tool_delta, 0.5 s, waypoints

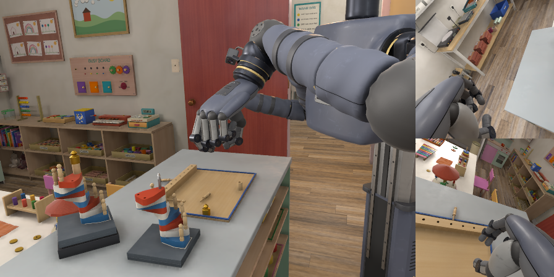R -13 378 1290, -12 98 -13, -74 0 68, 30, tips 15 25 125, 24 70 125, 6 69 125, -10 41 65, -22 39 59. L 13 188 582, 0 100 0, 88 0 47, 9, tips 18 -30 106, 18 -64 107, 7 -44 74, -10 -40 66, -22 -39 59. Base. Camera 541, -1 26 96, 100 5 0

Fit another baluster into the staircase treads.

R499501500500500500501t500500499m500501499r500500500l501500499 L500500499500500500501t500500500i500500500m500500500r500500500l500499500 B500500616
